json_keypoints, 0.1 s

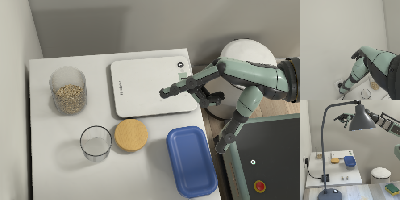R 691 78 427, 72 44 -54, 66 -67 34, 71, tips 15 -12 123, 16 105 124, 6 44 79, -10 40 71. Camera 845 260 923, -17 -40 -90, -98 15 12
{"arm": {"points": [604.0, 26.0, 491.0, 660.6, 109.3, 411.3, 720.7, 47.6, 442.0], "thumb": [15.1, -12.2, 123.0], "index": [15.7, 104.9, 124.0], "middle": [5.9, 43.6, 79.2], "ring": [-10.2, 40.1, 71.3]}}

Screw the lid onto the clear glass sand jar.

{"arm": {"points": [604.1, 25.8, 491.0, 660.5, 109.3, 411.2, 720.9, 47.4, 442.0], "thumb": [14.9, -12.0, 123.1], "index": [15.8, 105.6, 124.2], "middle": [5.9, 43.6, 74.2], "ring": [-10.2, 40.1, 66.3]}}
